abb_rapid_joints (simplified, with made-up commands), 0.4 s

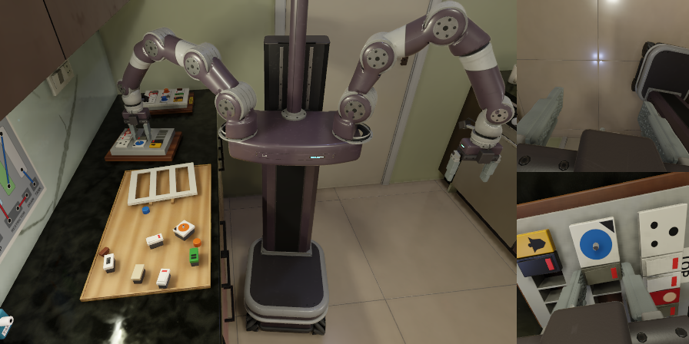R joints 115 46 21 71 0 42 -118, -144 -626 61, 0 0 -100, 5 -100 0, 46. L joints 70 13 33 99 0 36 -70, 179 525 139, 0 0 -100, 0 -100 0, 94. Torso joints 757. Base. Camera 1007 -50 770, -79 -6 -61, -6 100 -2
T_ROB_R: MoveAbsJ [115.1,45.9,20.6,71.2,0.3,42.3,-117.9], v10, fine, tool0;
T_ROB_R: g_MoveTo 45.8;
T_ROB_L: MoveAbsJ [70.4,12.6,33.1,98.9,0.0,35.5,-70.4], v10, fine, tool0;
T_ROB_L: g_MoveTo 94.0;
Set_torso [757.4];
Set_base [0.0,0.0,0.0];

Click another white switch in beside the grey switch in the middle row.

T_ROB_R: MoveAbsJ [114.9,45.9,20.2,70.9,-0.1,43.4,-117.4], v20, fine, tool0;
T_ROB_R: g_MoveTo 59.2;
T_ROB_L: MoveAbsJ [70.4,12.6,33.1,98.8,0.0,35.5,-70.4], v10, fine, tool0;
Set_base [-0.2,0.0,0.0];
